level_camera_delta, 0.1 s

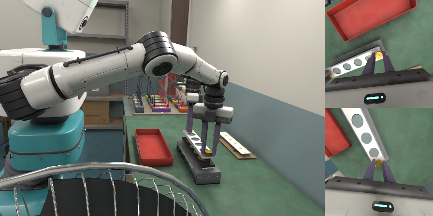R 184 364 794, 0 100 0, 91 0 -41, 27. L 141 365 1034, 0 100 0, 8 0 100, 26. Base. Camera 483, 1 26 97, 100 -5 0

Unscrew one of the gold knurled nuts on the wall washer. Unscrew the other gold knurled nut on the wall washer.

R500500500500446500494 L500500499500446500495 B500500500
